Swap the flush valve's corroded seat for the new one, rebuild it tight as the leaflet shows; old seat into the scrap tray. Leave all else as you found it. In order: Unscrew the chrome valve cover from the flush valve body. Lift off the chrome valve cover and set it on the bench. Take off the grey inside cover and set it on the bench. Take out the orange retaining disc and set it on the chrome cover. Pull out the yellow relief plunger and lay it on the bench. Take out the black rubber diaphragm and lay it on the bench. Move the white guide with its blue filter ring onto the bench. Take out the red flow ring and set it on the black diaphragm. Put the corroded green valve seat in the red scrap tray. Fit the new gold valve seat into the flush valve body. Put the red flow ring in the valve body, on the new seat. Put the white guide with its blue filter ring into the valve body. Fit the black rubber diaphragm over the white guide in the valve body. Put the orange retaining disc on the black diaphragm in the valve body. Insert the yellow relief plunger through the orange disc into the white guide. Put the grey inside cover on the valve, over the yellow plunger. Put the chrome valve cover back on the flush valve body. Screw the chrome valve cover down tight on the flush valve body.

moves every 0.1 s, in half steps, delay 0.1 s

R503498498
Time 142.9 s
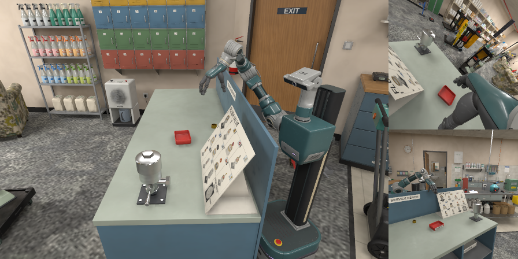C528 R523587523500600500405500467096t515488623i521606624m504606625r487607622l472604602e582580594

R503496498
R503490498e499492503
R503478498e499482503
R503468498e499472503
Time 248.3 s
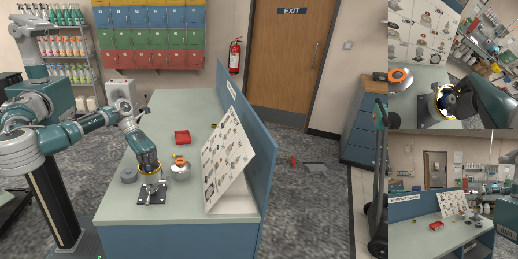C528 R456627422500600500576500435010t515530625i516566626m506543574r490540566l479539560e387576371

Rt501511497i501490497m500500497r500500497l501500497
Rt501511497m500500497r500500497
Rt501511497i501489497m500500497r500500497l501501497
Rm500500497r500500497
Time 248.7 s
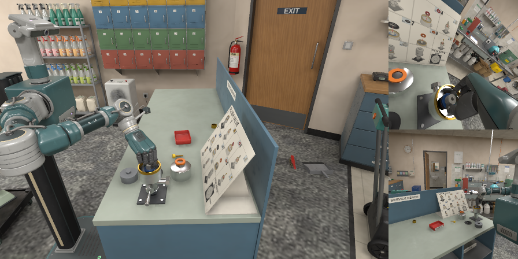C528 R456627421500600500576500435008t515531624i515565625m506544571r490540563l479539557e387576371

Rm500500497r500500497l500500498
Rm500500497r500500497l500500498
hold
R499494503t500511497m500500497r500501497l500501498
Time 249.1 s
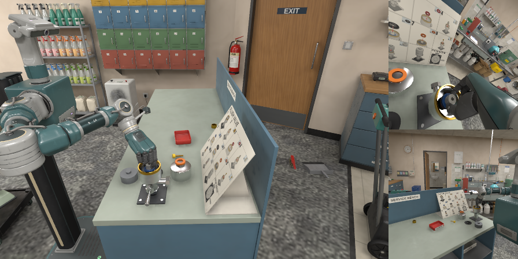C528 R456627421500600500576500435009t515531624i515565625m507544567r491540559l479540554e387576371

R498488501
R498480501m500500497l500501498
R497476502t501511497m500501498r499501499
R498468504
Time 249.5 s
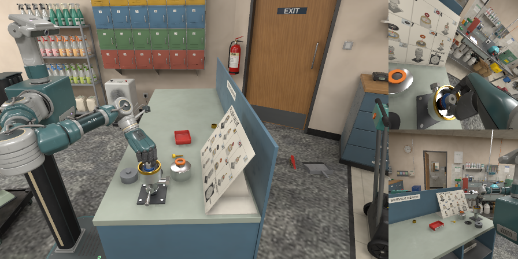C528 R456624421500600500576500435008t515531624i515565625m507544564r491541557l479541552e387575371

R499458503
R497450502r500502499l500501499
R489444502
R472446504
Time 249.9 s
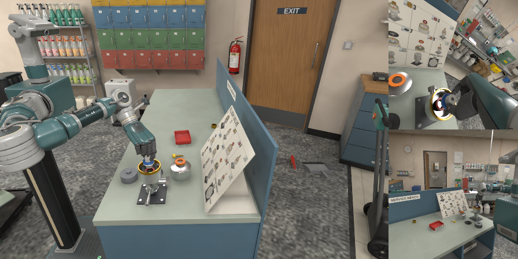C528 R456615422500600500576500435009t515531624i515565625m507545563r490542556l478542551e387572371

R450458506e477482488
R431476508e469488483
R417490508e466496481
R420514509
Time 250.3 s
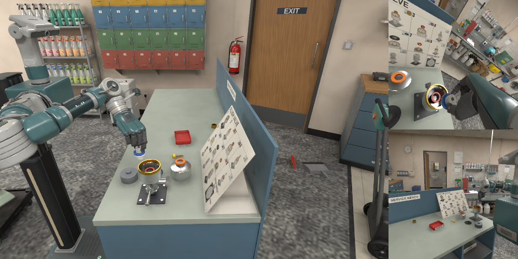C528 R444607423500600500576500435009t515531624i515565625m507545563r490543556l478542551e381569368

R432542509
R448570507
R465588507501500502500
R473596506503500501500
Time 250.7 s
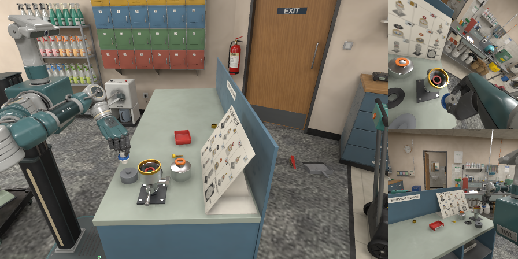C528 R431618424500600500576500435009t515531624i515565625m507545563r490543556l478542551e377575365

R480600505
R482594506e494530494
R485582506
R489562504502500499500
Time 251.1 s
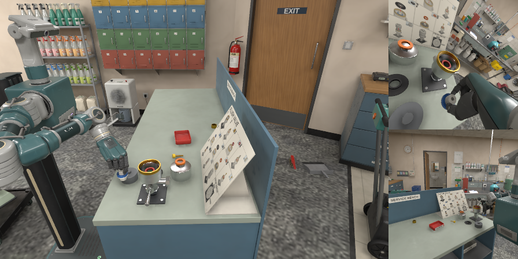C528 R428639424500600500576500435009t515531624i515565625m507545563r490543556l478542551e377582365

R492542502
R494522501
hold
R498500504
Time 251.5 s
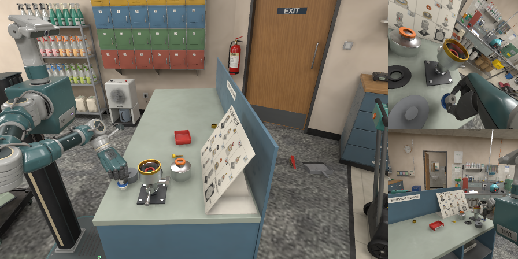C528 R426648424500600501576500435009t515531624i515565625m507545563r490543556l478542551e377585365

hold
hold
R498504501
R499512503
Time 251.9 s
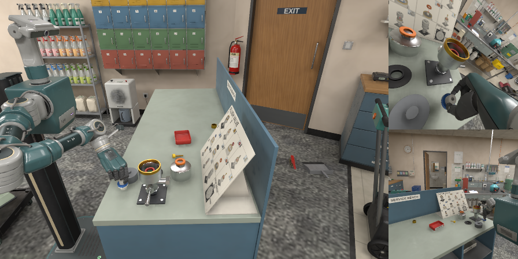C528 R426648425500600501576500435009t515531624i515565625m507545563r490543556l478542551e377585365

R499518503499500498500
R499520503
R498518501
R497514502t501508498i501492498
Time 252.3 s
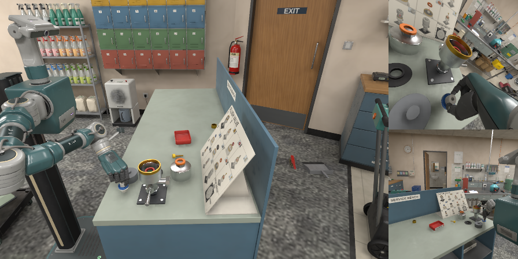C528 R426652425501600501576500435009t515531624i515565625m507545563r490543556l478542551e377587365

Rt500503499i500497499
R499502503500498500500t500499500i500501500
Rt500499500i500501500
Rt500498500i500502500
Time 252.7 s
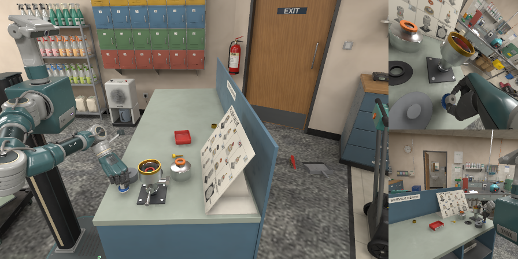C528 R427653425501600501577500436011t514529624i515566625m507545563r490543556l478542551e377587365

Rt500498500i500502500
Rt500494500i500504500m500500502r500499501l500499501
Rm500499506r500499502l501497503
Rm500500506r500498506l500499504
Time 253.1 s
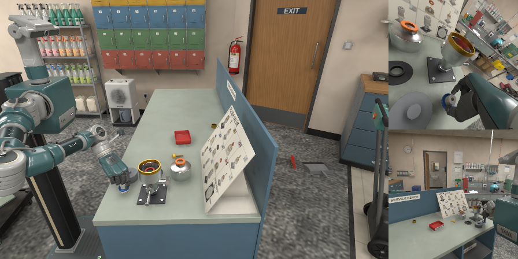C528 R427653425501600501577500436018t514524624i515570625m507544565r490542557l478541552e377587365

R497494502m500500506r500499504l501498504
R497484502m500500505l500499506
R498472501t501500500m500499504r500498503
R498456501m500500502r500498503
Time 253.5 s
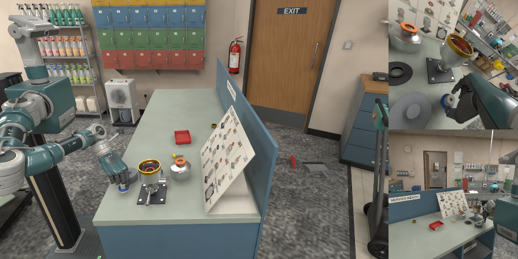C528 R426650424501600501577500436019t514523624i515571625m507544573r490540562l478539558e377586365

R498438501t500505500i500496500m499500502r500500504e490472494
R498426501500500504500t500510500i500491500l501500501e492466493
R501416502502500511500t500511500i501489500m500500501
R505406501501500513500t501505499i501495499l501500500
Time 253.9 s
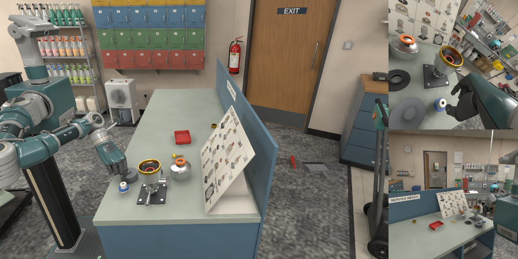C528 R427635425498600502577503436007t515531624i515563625m506543574r490540565l479539560e376580364

R516408500502500515500t500499500i500499500
R534424499502500515500t500501500i500498500
R557448499502500515500t501511497i501489497m500500498r500500499l500500499e528472516
R580474498502500515500t500500501i499500500m499500500r500500501l499500500
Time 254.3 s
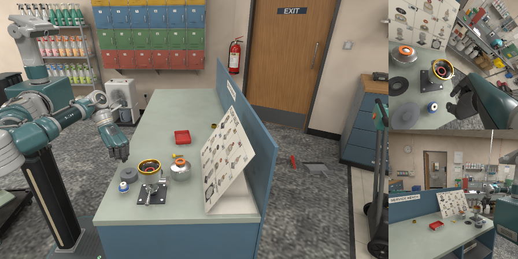C528 R434619424486599504576513436000t515535624i516558624m507544574r490540565l479539559e380573367

R590494499502498515500t500501500i499500500r500500501l500500501
R582510499502498511500t500508497i501492497m500500499r500500499l500500499
R563516498501500506500t500499500i500501501m501500500r499500500l501500500
R538516499500500504500t501506498i501496499m500500499r500500499l500500499
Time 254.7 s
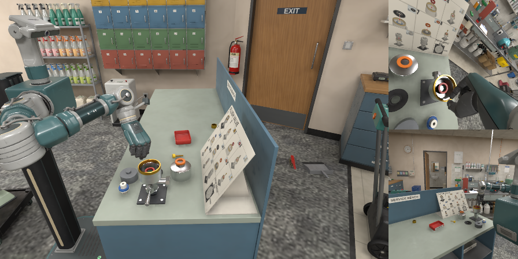C528 R451619423477597506575522437000t515540622i517553623m506544573r490540565l479539559e389573373

R519510501t500495502i499506502m500500501r500500501l500500501
R505506501500500500500t500500501i500499500
Rt499495502i499504502
hold
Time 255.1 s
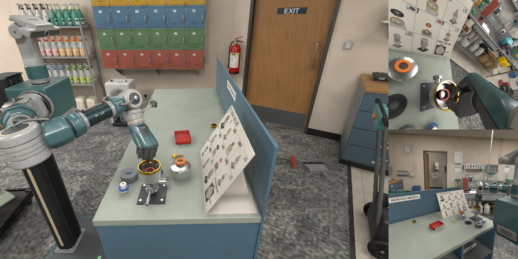C528 R454621423476597506574523437000t515537624i516557625m506544574r490540566l478539560e391573374

hold
R499508503
R499518503
R498526504
R498530504
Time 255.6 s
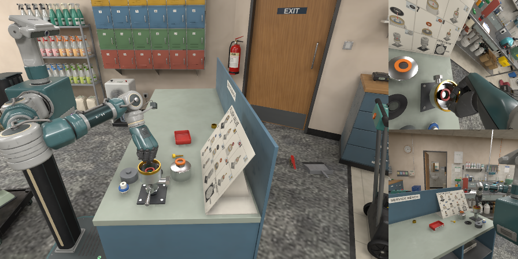C528 R454624423476597506574523437001t515535625i516559626m506544574r490540566l478539560e391575374

R498530504
R497524502
R497520502e495500496
R498516504
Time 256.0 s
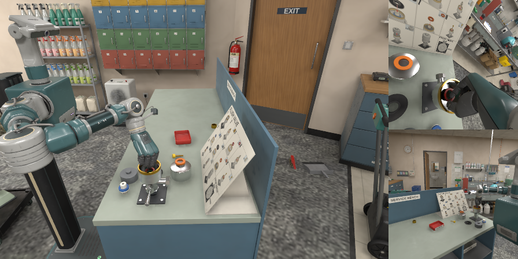C528 R454630423476597506574522437001t515535625i516559626m506544574r490540566l478539560e391576374

R498512504
R498512504
hold
hold
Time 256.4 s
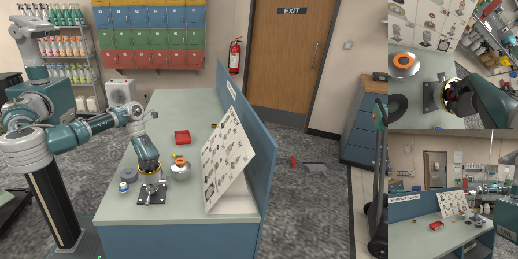C528 R454633423476597506574522437000t515536624i516559626m506544574r490540566l478539560e391577374

Rt500503500i500495500
Rt500505500i501493500
Rt500505500i501493499
Rt500503499
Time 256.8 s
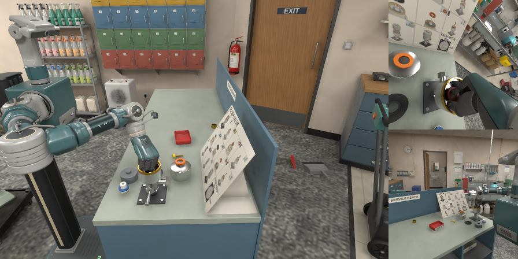C528 R453633423476597506574522437000t515538625i516556627m506544574r490540566l478539560e391577374

Rt501508497i501492497m500500498r500500498l501500498
Rt501510496m500500497r500500497l501500497
Rt501509497m500500497r500500497
Ri501495498m500500497r500500497l501500497
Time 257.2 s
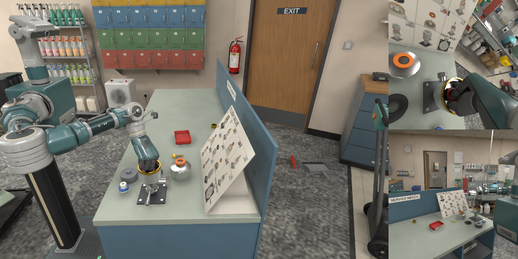C528 R453633423476597506574522437000t515536625i516552626m506544572r490540564l479539558e391577374

Ri501496498m500500497r500500497
hold
Rm500500497r500500497l500500498
hold
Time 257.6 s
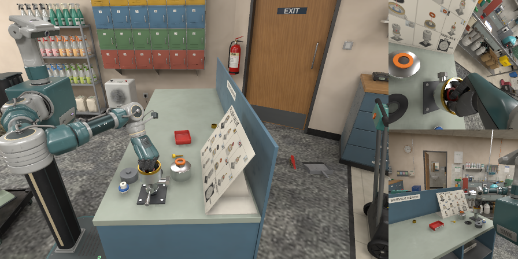C528 R453633423476597506574522437000t515536625i517552626m506544569r490540561l479539555e391577374

R498496504498500497500t502510497m500500497r500501498l500501498
R498492504496500493500
R497488502494500490500
R497484502494500485500m500501499r499501499l500501499
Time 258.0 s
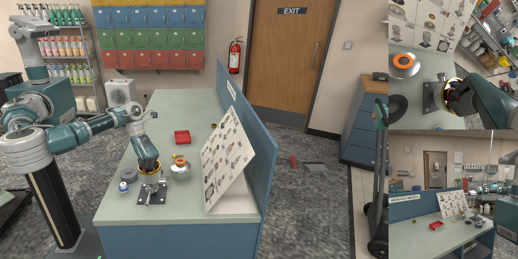C528 R454632423479598504575519437000t515536625i517552626m506544565r491541559l479540553e391577374

R497480502493500481500
R496474500496502481500
R496464500497502483500
R495454503498500485500
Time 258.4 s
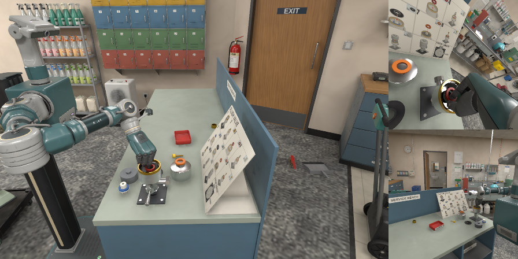C528 R454627423492600500576507435000t515536625i517552626m506545565r490541558l479541552e389576372

R494454513498500489500
R492460523500500493500
R493474548500500496500
R491490572e544484537
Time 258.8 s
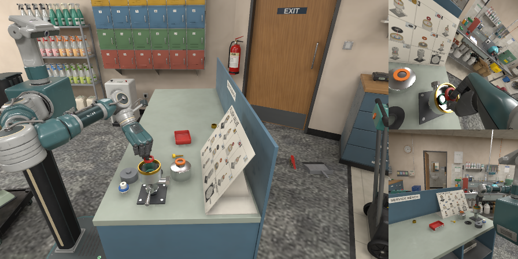C528 R453618426500600500576500435000t515536625i517552626m506545565r490541558l479541552e391573374

R488506592
R486518596500500500500
R487542586
R490566570
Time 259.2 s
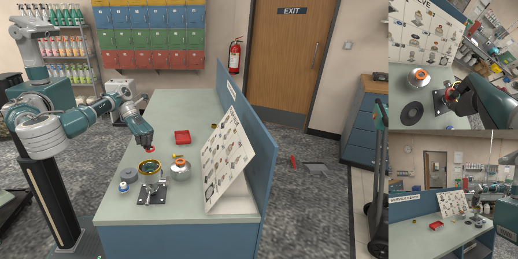C528 R451621445500600500576500435000t515537625i517552626m506545565r490541558l479541552e404573386

R492586551
R495594535e524544525
R496588525502500499500
R496574521
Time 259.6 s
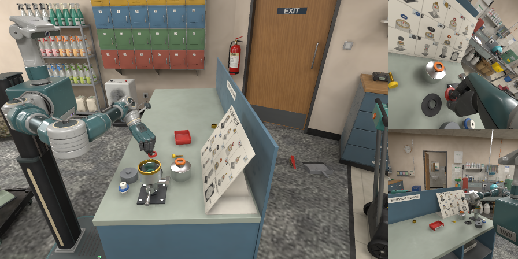C528 R450640455500600499576500435000t515537625i517552626m506545565r490541558l479541552e410582393

R495554515
R496532509
R496514505
hold
